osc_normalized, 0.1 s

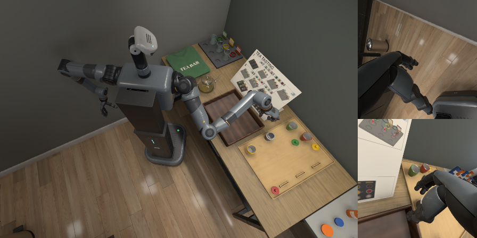R 49 -752 991, -1 0 -100, -14 -99 0, 57, tips 17 10 124, 27 83 125, 6 84 124, -13 40 66. L 97 473 683, -15 -50 -85, 44 -80 40, 96, tips 17 13 122, 29 -106 123, 6 -107 125, -18 -107 121. Base. Camera -492 -292 2000, 40 10 -91, 15 -99 -4

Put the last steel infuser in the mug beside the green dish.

[-0.121, -0.078, -0.016, 0.001, 0.003, -0.060, -0.20, 0.000, 0.000, 0.000, 0.000, 0.000, 0.000, 0.000, 0.000, 0.000, 0.000, 0.000, 0.000, 0.000, 0.000, 0.000, 0.000, 0.000, 0.000, -1.00, 0.000, 0.000, 0.000, 0.000, 0.000, 0.000, 0.000, 0.000, 0.000, 0.000, 0.000, 0.000, 0.000, 0.000, 0.000]
